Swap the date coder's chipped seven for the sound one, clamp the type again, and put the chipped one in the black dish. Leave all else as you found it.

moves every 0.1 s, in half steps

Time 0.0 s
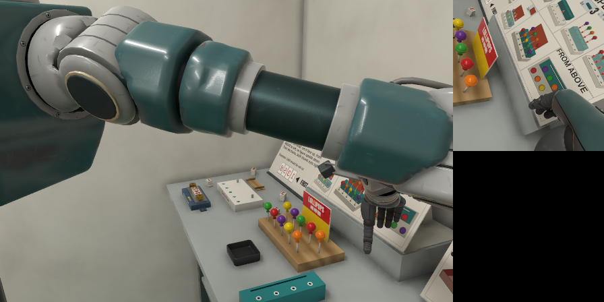C518 R576604417500600500549499587096t515488623i521606624m504606625r487607622l472604602e548525320

R496498500
Rm500498500
Ri498500500m500481499r500489501l500498501
Ri496500500m500456485r500458494l502476507
Ri495500500m502446462r502437467l506446496
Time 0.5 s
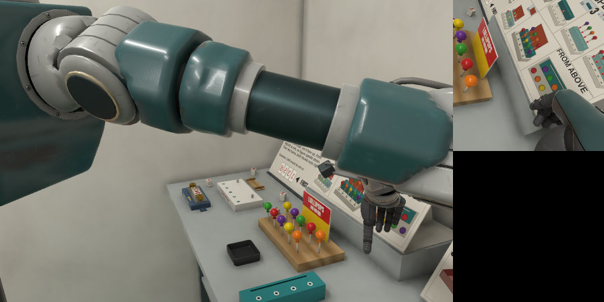C518 R576604417500600500549500587085t515488623i518605624m504570616r487574619l473587608e548525320

Rm502461457r503451448l507440468
Ri498500500m502484471l505464455
Rl501491466
Rm500499494l500501485
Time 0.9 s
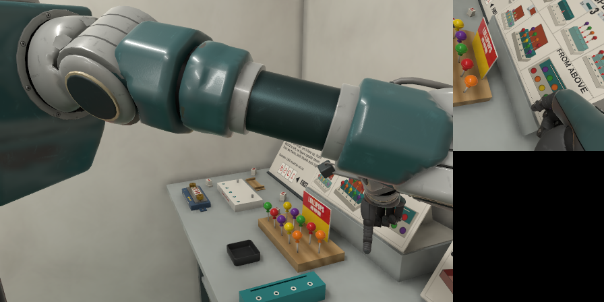C518 R576604417500600500549500587072t515488623i515605624m506543579r490539571l479538563e548525320

Rm500500495r500501495
R484490503500502500500l500500497
R463478507500506500500
R441462513500508498500
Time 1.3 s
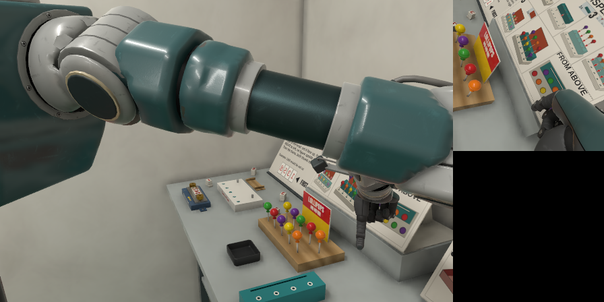C518 R572601418500600500552500586072t515488623i515606624m506543574r490540566l478539560e548525319

R420450520500512500500
R410444523500514500500
R408444523500514500500
R408442523500512500500
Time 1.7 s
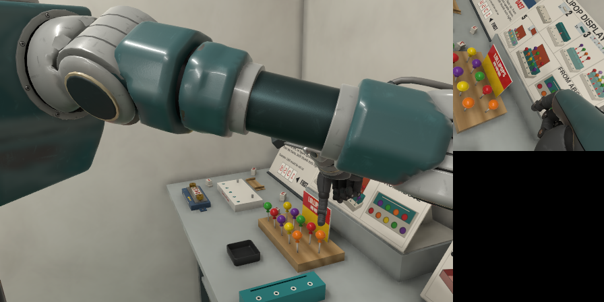C518 R555591422501600501559499581072t515488623i515606624m506543574r490540566l478539559e548525321

R408442523498512500500
R408444525498514500500
R408444525500514500500
R406444522500514500500
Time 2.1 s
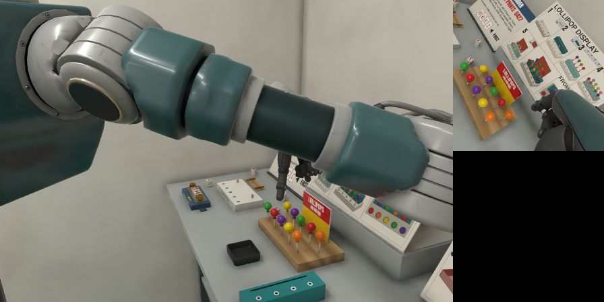C518 R534577428501600501568499573072t515488623i515606624m506543574r490540566l478539559e549533330

R408442523498514500500
R406444522498512502500
R406444524498512502500e497512616
R412448523498512500500e498482620
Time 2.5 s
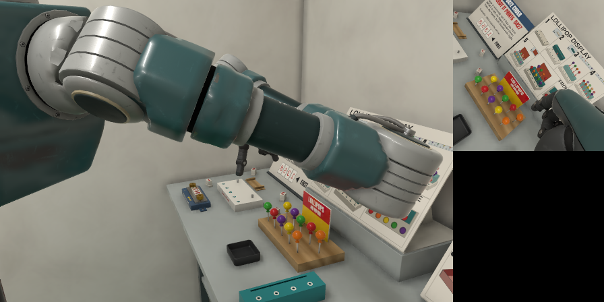C518 R514565433500600501575499566072t515488623i515606624m506543574r490540566l478539559e548541352

R422452520498510500500e497468608
R426458518498510500500e500440602
R428458516498510500500e502400600
R430456516500510500500e496372594
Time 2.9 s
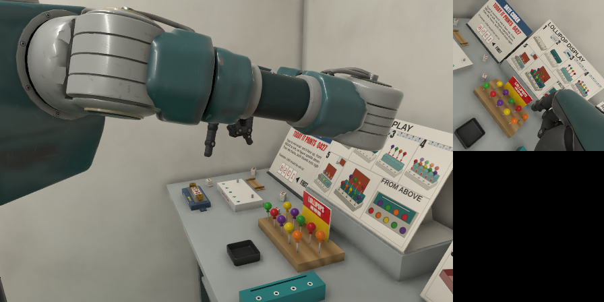C518 R499556437501600501580499560072t515488623i515606624m506543574r490540566l478539559e547528376

R426454518500510500500e480372593
R418450519498512500500
R418450519498512502500e447392586
R435460515498510502500e451414560
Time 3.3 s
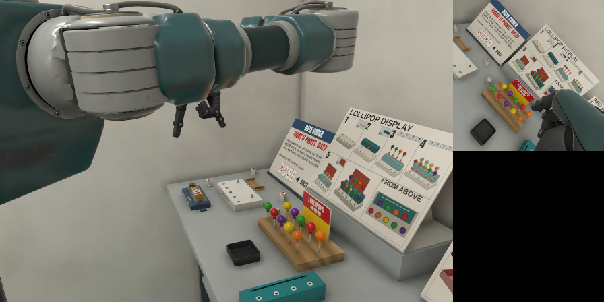C518 R483546441501600500585499553072t515488623i515606624m506543574r490540566l478539559e539502397

R457472509500508500500e467448535
R480488502e485480515
R494496500
hold
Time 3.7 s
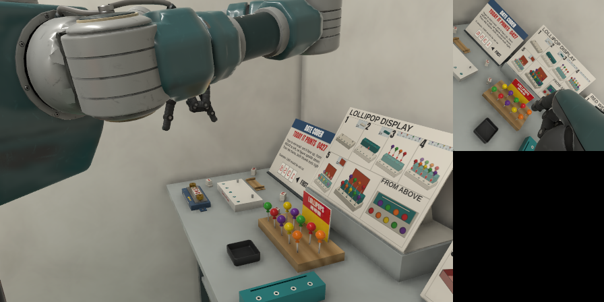C518 R479544442501600500586499551072t515488623i515606624m506543574r490540566l478539559e534495402

hold
hold
hold
R492498499
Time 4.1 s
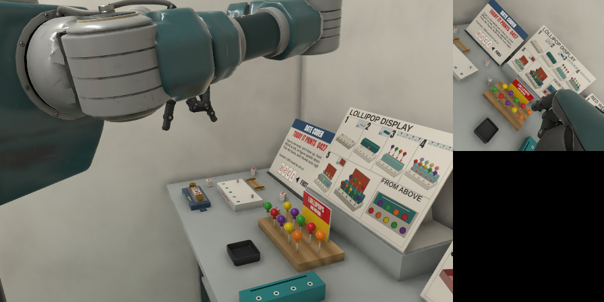C518 R479543442500600500586500551072t515488623i515606624m506543574r490540566l478539559e534495402

R492498499
hold
R496500500
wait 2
B501501500
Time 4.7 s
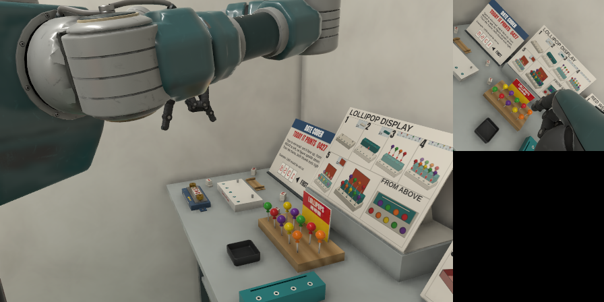C518 R479543442500600500586500551072t515488623i515606624m506543574r490540566l478539559e534495403

B503507498
B507515496
B511523494
B515531492
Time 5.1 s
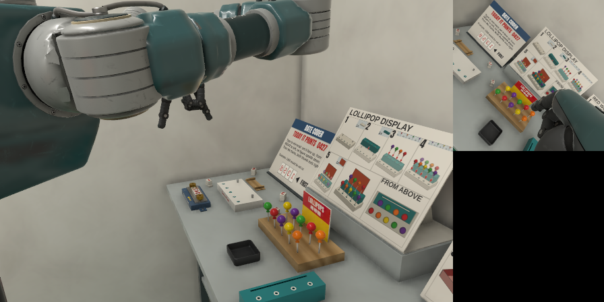C518 R476543446500600500586500550072t515488623i515606624m506543574r490540566l478539559e530495407

B518538490
B521545488
B523550487
B526555485
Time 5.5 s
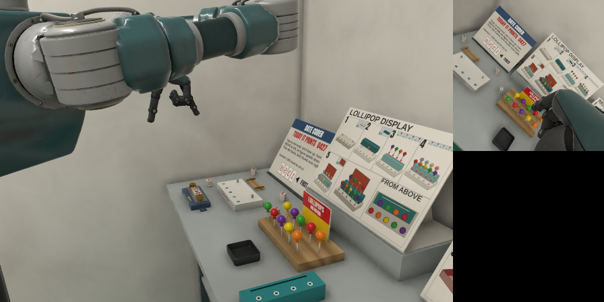C518 R466543464500600500588500547072t515488623i515606624m506543574r490540566l478539559e520495420

B528558484
B529561484
B530563484
B530563483
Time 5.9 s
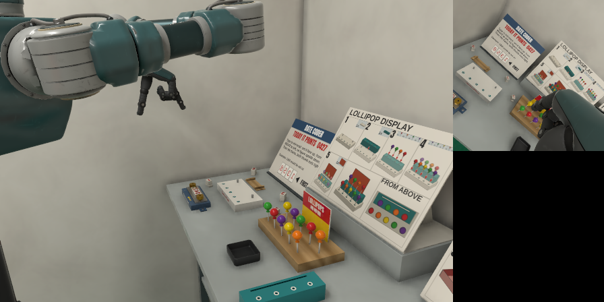C518 R454543486500600500591500542072t515488623i515606624m506543574r490540566l478539559e507495439

B530563483
B530562483
B529559484
B527556485
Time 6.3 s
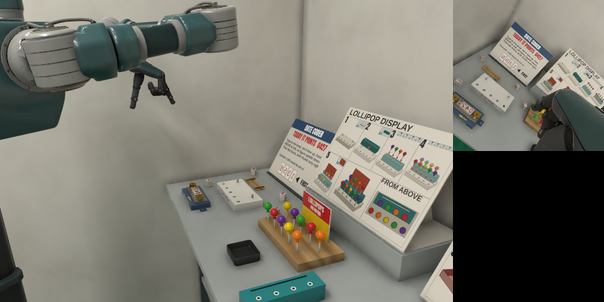C518 R445543506500600500592499538072t515488623i515606624m506543574r490540566l478539559e494495459

B524551486
B522546487
B519540490
B516533492
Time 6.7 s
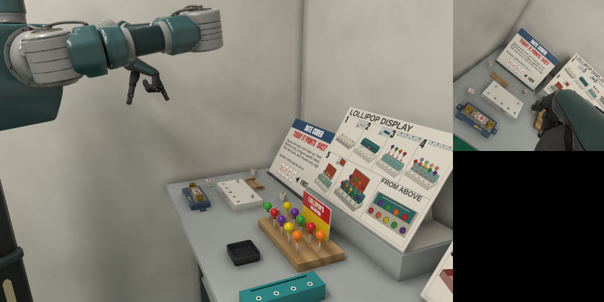C518 R438543524501600500594499535072t515488623i515606624m506543574r490540566l478539559e485495475

B512526493
B508518495
B504510497
hold
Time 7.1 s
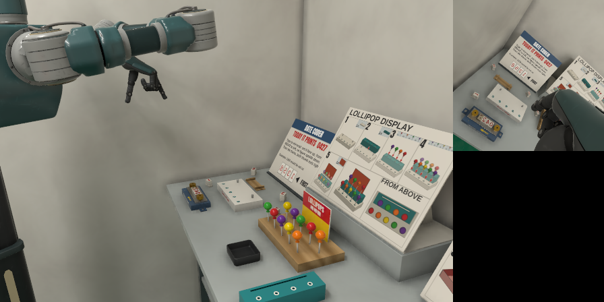C518 R435543532501600500594499533072t515488623i515606624m506543574r490540566l478539559e482495482

hold
hold
hold
hold
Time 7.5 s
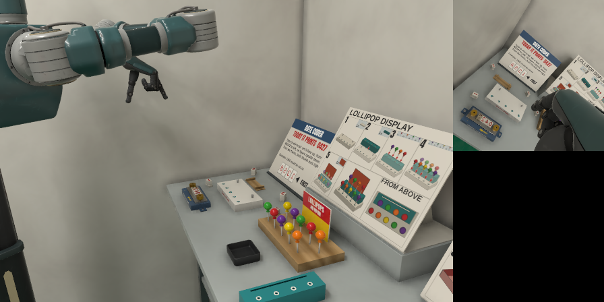C518 R436543531500600500594500533072t515488623i515606624m506543574r490540566l478539559e482495481

hold
hold
hold
hold
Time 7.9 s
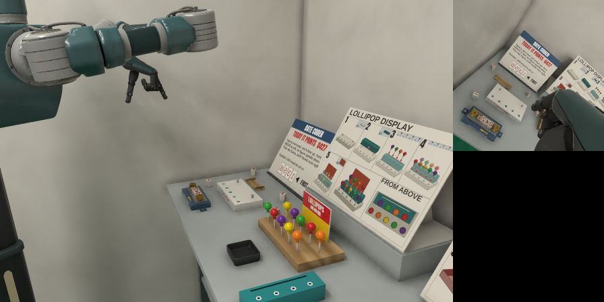C518 R435543531500600500594500533072t515488623i515606624m506543574r490540566l478539559e482495482

R496504500
R496514500e500514498
R496524500e500528498
R496534500e502538498
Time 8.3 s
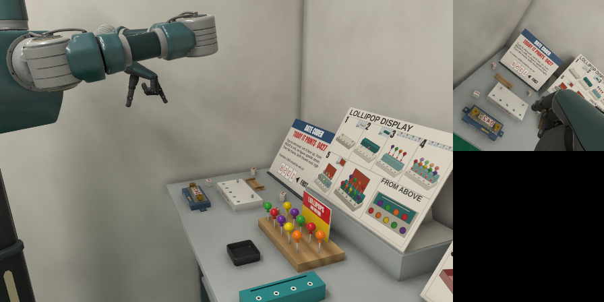C518 R435547531500600500594500533072t515488623i515606624m506543574r490540566l478539559e482498482

R498542500e502540498
R496546500e502542498
R496546500e502546498
R496544500e500544498
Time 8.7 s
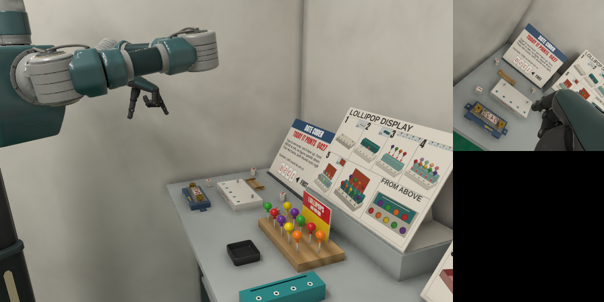C518 R435558531500600500594500533072t515488623i515606624m506543574r490540566l478539559e482507482

R496540500e500542498
R496544500e502544498
R498538500e500540498
R498538500e500540498
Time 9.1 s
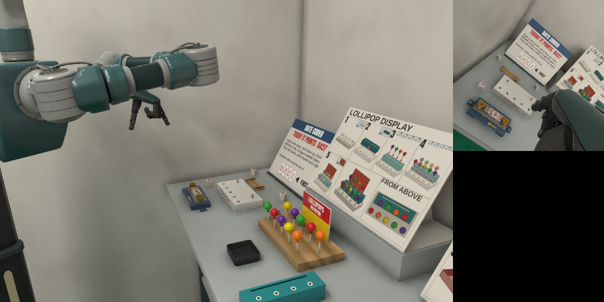C518 R435566531500600500594499533072t515488623i515606624m506543574r490540566l478539559e482516482

R496540500e502542498
R496538500e500540498
R496538500e500540498
R498542500e502544496
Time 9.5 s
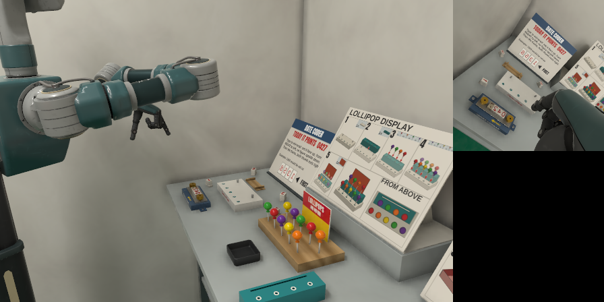C518 R435575531500600500594500533072t515488623i515606624m506543574r490540566l478539559e482525482

R498544500e502546498
R496536500e502538498
R496534500e500536498
R496542500e500542498
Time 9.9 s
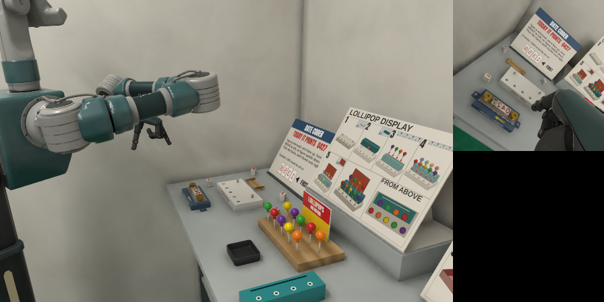C518 R435584531500600500594500533072t515488623i515606624m506543574r490540566l478539559e482534482

R498546500e502546498
R498536500e500538496
R496536500e500538498
R496536500e500542498
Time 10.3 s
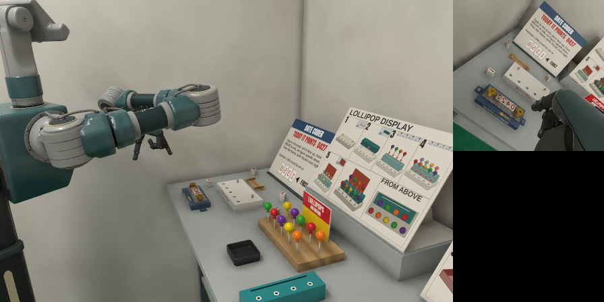C518 R435593531500600500594500533072t515488623i515606624m506543574r490540566l478539559e482542482

R498532500e500540498
R498520500e502526496
R496510500
hold
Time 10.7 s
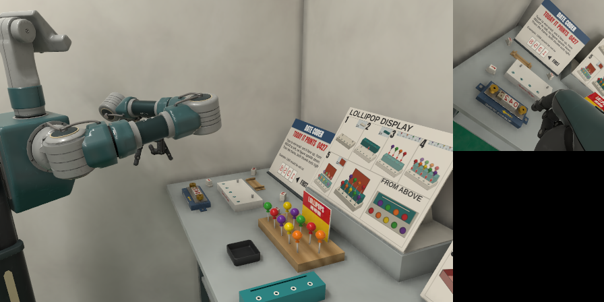C518 R435596531500600500594500533072t515488623i515606624m506543574r490540566l478539559e482548482

hold
hold
R518516499t500501500i500499500e510486477
R540534499t500506502i500494502e515474459
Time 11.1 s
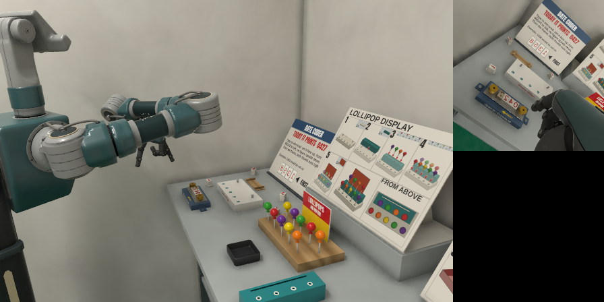C518 R438599531501600500594499533070t515489623i515604624m506543574r490540566l478539559e482547480

R562548499500502500500t500511501i500489501e521464443
R574558500t500515501i500485501e523480440
R582564503500502500500i500489500e525516444
R582566503t500510500i500490500e524534448
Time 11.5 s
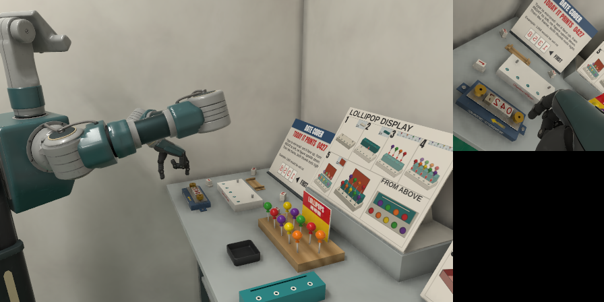C518 R455612532500600500595500532047t515504625i515588626m506543574r490540566l478539559e487544468

R582566501500502500500t500511500i500488500
R578562500t500512500i500489500
R562550501t500510500i500489500
R542536501t500509500i500495500
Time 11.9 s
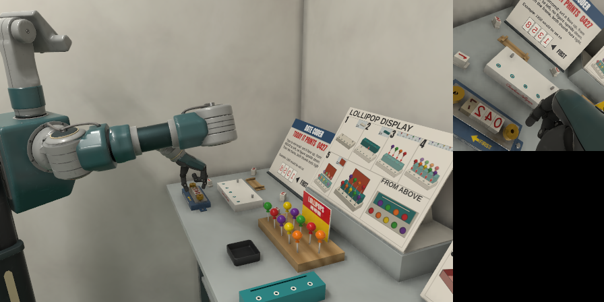C518 R471624532500600499595500531026t515518625i515574626m506543574r490540566l478539559e491551459

R520518500t500508500i500494500
Rt500504499i500492499
Rt502522494i503473492m500500498r500501498l501501498
Rt500503499i500496499m500501500r500501500l501500500
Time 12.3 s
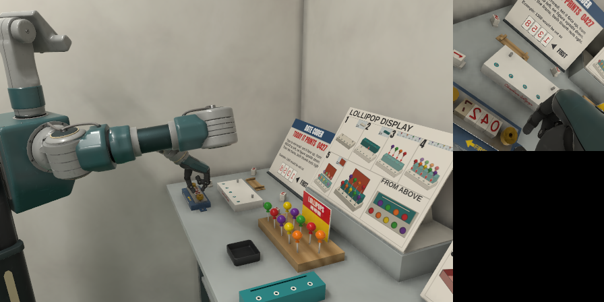C518 R472625532500600500595500531001t516533622i517555622m506543573r490541565l479539558e491552458

R498500500500502500500t500496501i499508502m500500501r500500501
Rt499490503l500500501
R498500502500504500500t499492501i499509501
R498502504500510500500
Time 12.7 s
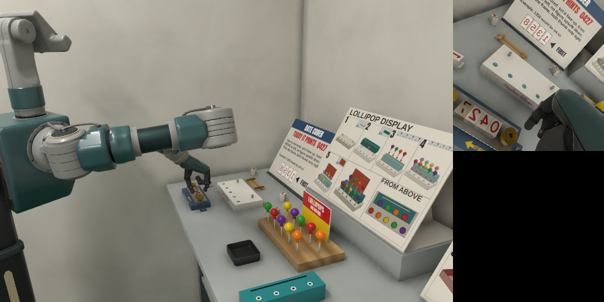C518 R472625532500600500596500530018t515524624i515569625m506543574r490540566l479539559e491552458

R498506504500518500500t500497500
R498508506500528498500
R497510508500532498500i500501500
R497510508500532500500
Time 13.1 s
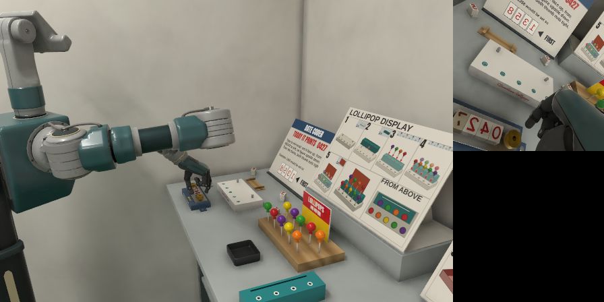C518 R473628533500600500600500509022t515521624i515572625m506543574r490540566l479539559e490554464

R498510506500532500500
R500508506500532498500
R500508506500528498500
R498510504500520500500
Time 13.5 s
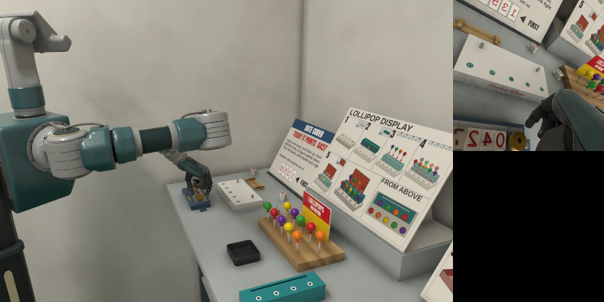C518 R473630535500600500599500487022t515521624i515573625m506543574r490540566l479539559e488557470

R496510502500514500500
R498510500500510500500
R498510502500510500500
R496510502500508500500
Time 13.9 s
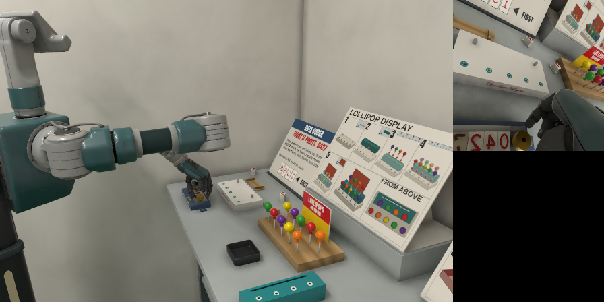C518 R473632535500600500598500479022t515521624i515573625m506543574r490540566l479539559e487559472

R496506500500506500500
hold
hold
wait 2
R500498500
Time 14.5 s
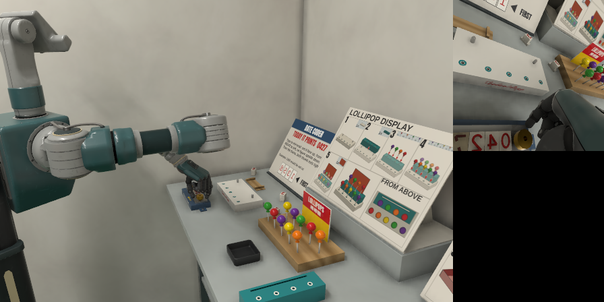C518 R473633535500600500597500477022t515521624i515573625m506543574r490540566l479539559e487560473

R502498500
hold
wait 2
Rt500505500i500496500
hold
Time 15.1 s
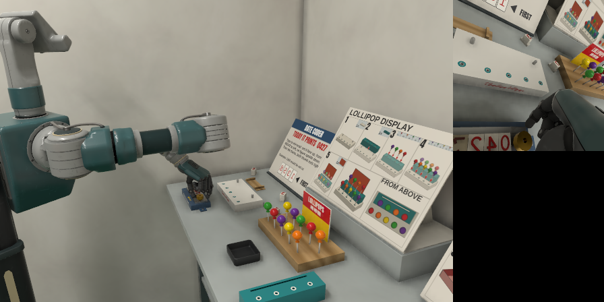C518 R473633535500600500597500477021t515522624i515572625m506543574r490540566l479539559e487560473

Rt500505500i500496500
Rt500501500i500495500
Rt500499500
Ri500495500
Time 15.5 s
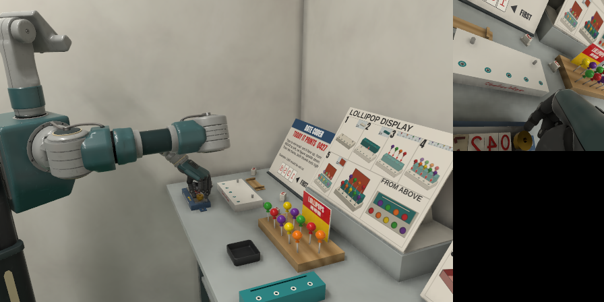C518 R473633535500600500597500477015t515524625i515566625m506543574r490540566l479539559e487560473

Ri500495500
Ri500495500
Rt500502500i500499500
Rt501514497i502488496m500500498r500500498l500500499
Rt502525493i504478491m500500497r500500497l500500497
Rt503531488i505471486m500500497r500500497
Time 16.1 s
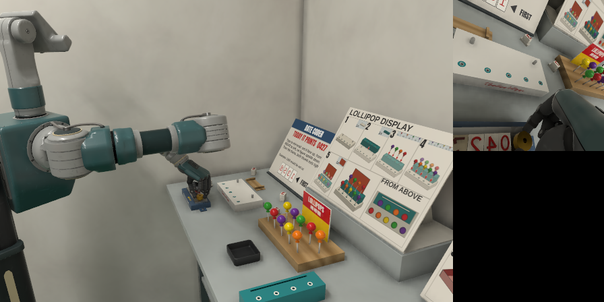C518 R473633535500600500597500477011t515526624i516562625m506543573r490540565l479539558e487560473

R496498500500492500500t503530489m500500497r500500497l501501497
R492498499500478498500t502523493i503478491m500500497r500500497
R492498497500466498500t501518495i502482493m500500497r500500497l501501498
R492498497500462500500t501521493i501479491m500500497r500500497l500500498
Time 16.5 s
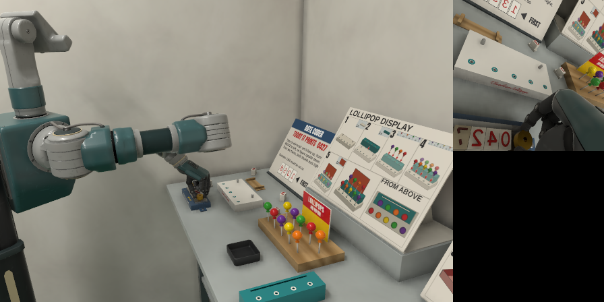C518 R473633535501600500600499491010t516528624i520562625m506544569r490540561l479540555e488559471

R494498500500462502500t501523492i500475489m500500497l500500498
R494498500500462500500t501526491i503472488m500500497r500501497l500500498
R494498500500462500500t500528489i503469485m500500497l500501498
R494498500500462500500
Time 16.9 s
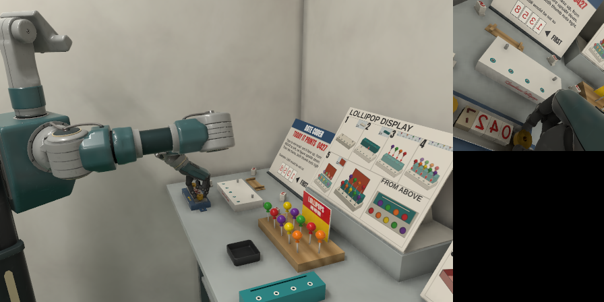C518 R473633535501600500598499518009t519529624i517563625m506544565r491541558l479541552e490557465

R494498498500462502500m500501498r499501499l500501499
R494498498500460502500t498527490i505470486r499501499
R494498498500460500500
R494498500500462500500
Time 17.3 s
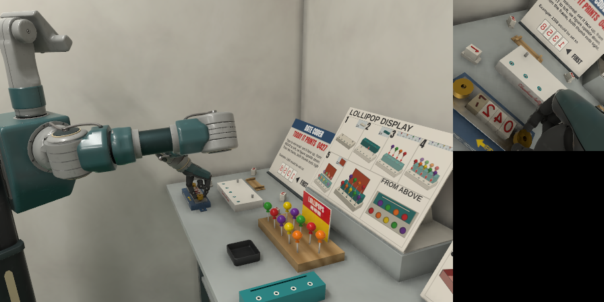C518 R473633535501600500589499545009t521530624i516563625m506545563r490542557l478542551e491555458

R494500500500462502500t495526490i505469486r500501499
R494500498500460502500e505492462
R494498498500468500500
hold
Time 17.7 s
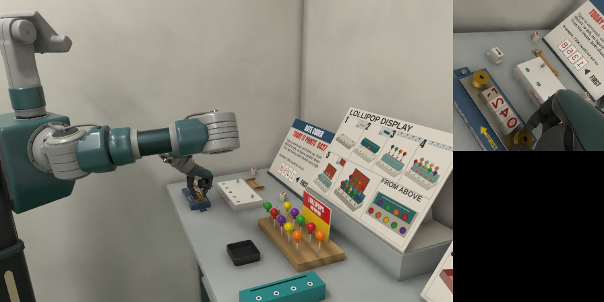C518 R473633535501600500576500565009t520530624i515563625m506545563r490543556l478542551e492554452

hold
hold
Rt497514496i503483495
R496496498t501500500i500499500
Rt500499500i500501500
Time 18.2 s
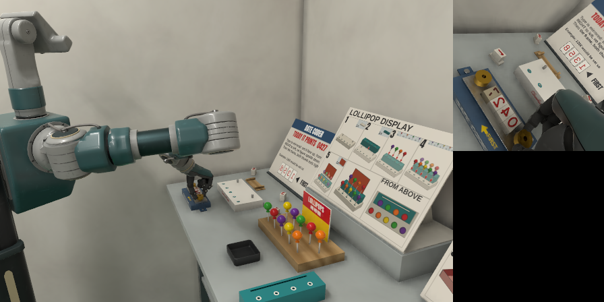C518 R473632535501600500574499567010t520529624i515564626m506545563r490543556l478542551e493554451

R496498498500504502500t500498500
R496498500500524500500t499498500i500501499
R496498500500546500500t499497500i500501499
R496500502500558500500t498497500i500503499m500500503r500500503l500499501
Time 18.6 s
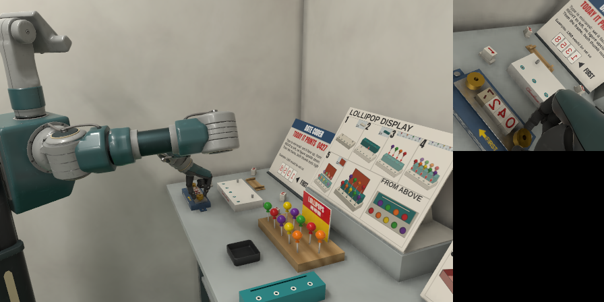C518 R472632535500600500585500553014t519527624i515568625m506545563r490543556l478542551e492555455

R496500496500558500500t497498500i500503500m500498507r500499504l500498505
R486500477500536498500i500502500m500498508r500498507l500499504
R477502460t497499500m500500506l500499503
R483502485i500498500m500501504r500501503l500500502
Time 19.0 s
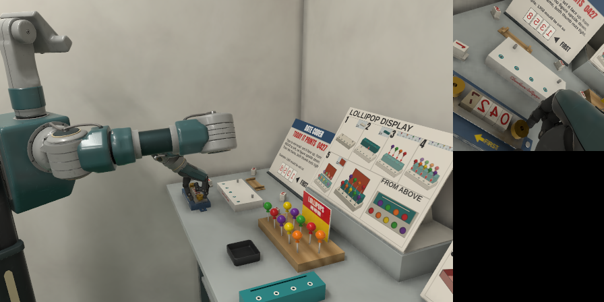C518 R470632530501600500596499528018t516525624i515572625m506543571r490541563l478540555e491557460

R492500521m500500502r500500502e494494524
R491500539m500500502r500500502l501500502
R489498541i501496500
R511498533i502492499r500499501l500500502
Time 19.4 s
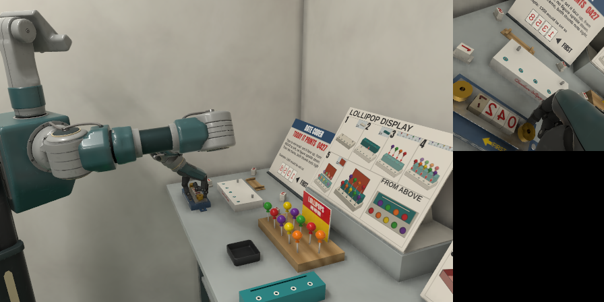C518 R470633536501600500596499528020t515524624i514576626m506543574r490541565l479540558e490556465

R540498521i502491499
R539498495500500500500i501497499l500500501
R518498473i500501500
R515500463
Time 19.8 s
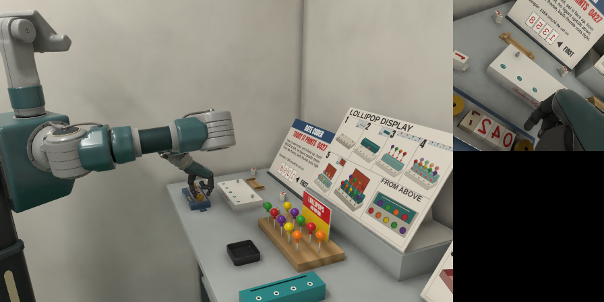C518 R475632537500600500596500529020t520521625i516568625m506543574r490540566l478540559e491556462

R517500461t492505499
R483498466t492509499
R442498477t497506499i499500500
R447498506t501501500
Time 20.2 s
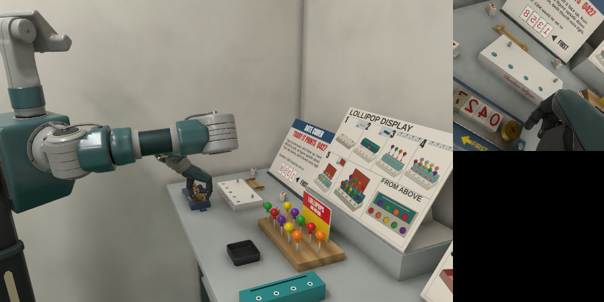C518 R474633530500600500596500528016t513525624i516569625m506543574r490540566l478540559e491556458

R479498530
R491500537t502499501
R489498541i501498500
R511500537t501499500i502494499
